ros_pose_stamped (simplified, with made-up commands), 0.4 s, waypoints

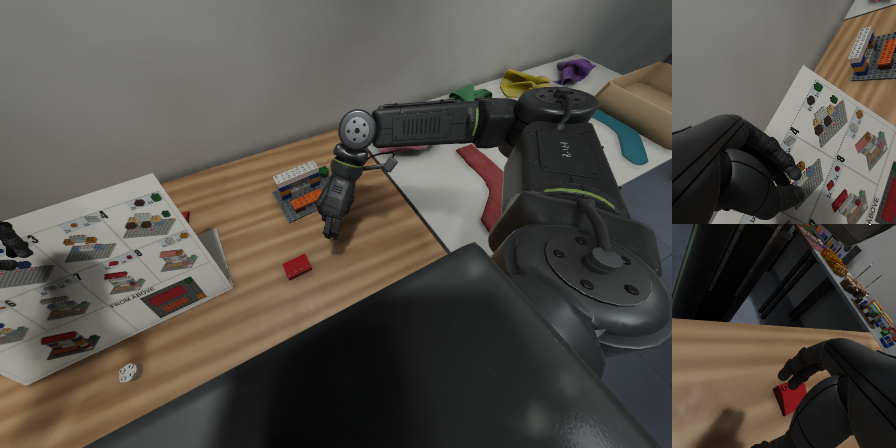R 345 -155 114, -1 0 -100, -61 79 0, 60, tips 13 3 104, 20 76 105, 5 76 105, -9 34 55, -18 32 50. L 398 299 287, 0 0 -100, -88 48 0, 3, tips 13 -31 105, 20 -47 106, 5 -47 106, -8 -34 56, -18 -33 51. Base. Camera 112 -29 559, 45 -23 -86, -45 -90 0
right_pose: {position: {x: 0.3446, y: -0.1554, z: 0.1143}, orientation: {x: 0.321, y: -0.947, z: -0.001, w: 0.003}}
right_gripper: {position: 0.0598}
right_thumb: {thumb_x: 0.0128, thumb_y: 0.0032, thumb_z: 0.1044}
right_index: {index_x: 0.0198, index_y: 0.0756, index_z: 0.1049}
right_middle: {middle_x: 0.0053, middle_y: 0.0757, middle_z: 0.1054}
right_ring: {ring_x: -0.0085, ring_y: 0.0338, ring_z: 0.0553}
right_little: {little_x: -0.0181, little_y: 0.0324, little_z: 0.0501}
left_pose: {position: {x: 0.3976, y: 0.2991, z: 0.2872}, orientation: {x: 0.510, y: -0.860, z: 0.001, w: 0.001}}
left_gripper: {position: 0.0034}
left_thumb: {thumb_x: 0.0129, thumb_y: -0.0313, thumb_z: 0.1045}
left_index: {index_x: 0.0197, index_y: -0.0474, index_z: 0.1056}
left_middle: {middle_x: 0.0051, middle_y: -0.0471, middle_z: 0.1056}
left_ring: {ring_x: -0.0084, ring_y: -0.0337, ring_z: 0.0556}
left_little: {little_x: -0.0182, little_y: -0.0326, little_z: 0.0506}
base: {forward: 0.0000, left: 0.0000, turn_left: 0.000}

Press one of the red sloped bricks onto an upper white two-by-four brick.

right_pose: {position: {x: 0.3390, y: -0.1030, z: 0.0961}, orientation: {x: 0.487, y: -0.873, z: -0.004, w: 0.001}}
right_gripper: {position: 0.0601}
right_thumb: {thumb_x: 0.0128, thumb_y: 0.0030, thumb_z: 0.1043}
right_index: {index_x: 0.0197, index_y: 0.0758, index_z: 0.1049}
right_middle: {middle_x: 0.0052, middle_y: 0.0759, middle_z: 0.1054}
right_ring: {ring_x: -0.0085, ring_y: 0.0338, ring_z: 0.0554}
right_little: {little_x: -0.0178, little_y: 0.0325, little_z: 0.0495}
left_pose: {position: {x: 0.3803, y: 0.3819, z: 0.3163}, orientation: {x: 0.471, y: -0.882, z: -0.002, w: 0.001}}
left_gripper: {position: 0.0030}
left_thumb: {thumb_x: 0.0131, thumb_y: -0.0313, thumb_z: 0.1045}
left_index: {index_x: 0.0195, index_y: -0.0468, index_z: 0.1056}
left_middle: {middle_x: 0.0052, middle_y: -0.0473, middle_z: 0.1057}
left_ring: {ring_x: -0.0084, ring_y: -0.0330, ring_z: 0.0555}
left_little: {little_x: -0.0181, little_y: -0.0326, little_z: 0.0506}
base: {forward: 0.0000, left: 0.0007, turn_left: 0.000}
